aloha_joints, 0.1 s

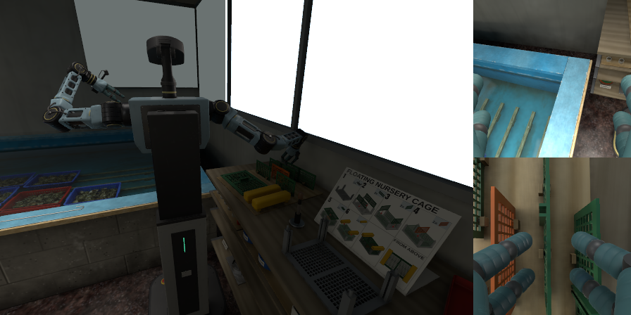R joints -41 42 72 67 -105 83 -166, 157 -722 139, 43 2 -90, 15 -99 5, 32, tips 19 -24 131, 19 24 131, -19 24 131, -19 -24 131. L joints 65 64 -21 95 -67 91 -131, 493 274 538, 37 -71 -60, -93 -33 -17, 112, tips 19 66 131, 19 -66 131, -19 -66 131, -19 66 131. Torso joints 841. Base. Camera -977 45 641, 89 -32 -34, -33 -94 2
[1.127, 1.120, -0.371, 1.659, -1.177, 1.592, -2.284, 1.00, 0.019, 0.066, 0.131, 0.019, -0.066, 0.131, -0.019, -0.066, 0.131, -0.019, 0.066, 0.131, -0.716, 0.740, 1.256, 1.170, -1.827, 1.452, -2.896, 0.29, 0.019, -0.024, 0.131, 0.019, 0.024, 0.131, -0.019, 0.024, 0.131, -0.019, -0.024, 0.131, 0.841, 0.000, 0.000, 0.000]

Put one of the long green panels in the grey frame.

[1.128, 1.119, -0.371, 1.659, -1.177, 1.592, -2.284, 1.00, 0.019, 0.066, 0.131, 0.019, -0.066, 0.131, -0.019, -0.066, 0.131, -0.019, 0.066, 0.131, -0.707, 0.739, 1.242, 1.155, -1.829, 1.439, -2.907, 0.23, 0.019, -0.019, 0.131, 0.019, 0.019, 0.131, -0.019, 0.019, 0.131, -0.019, -0.019, 0.131, 0.841, 0.000, 0.000, 0.000]
